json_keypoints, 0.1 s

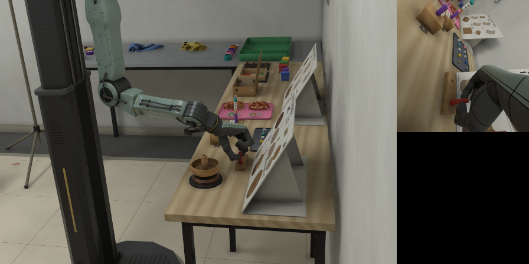R 532 -41 845, 42 -15 -89, 53 84 10, 1, tips 22 39 129, 24 67 132, 8 52 90, -13 48 80. Camera 667 -1636 1621, -17 91 -39, 99 15 -6
{"arm": {"points": [481.1, -22.7, 952.6, 525.9, -50.2, 844.2, 537.2, -32.2, 846.4], "thumb": [22.2, 39.4, 129.2], "index": [24.4, 67.5, 131.5], "middle": [8.0, 52.2, 89.5], "ring": [-13.5, 48.4, 80.0]}}

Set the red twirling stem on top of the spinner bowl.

{"arm": {"points": [481.1, -22.8, 952.4, 526.2, -49.8, 844.0, 536.9, -32.7, 846.1], "thumb": [23.2, 42.4, 127.2], "index": [25.4, 64.5, 128.5], "middle": [8.0, 51.2, 85.5], "ring": [-13.5, 48.4, 76.0]}}
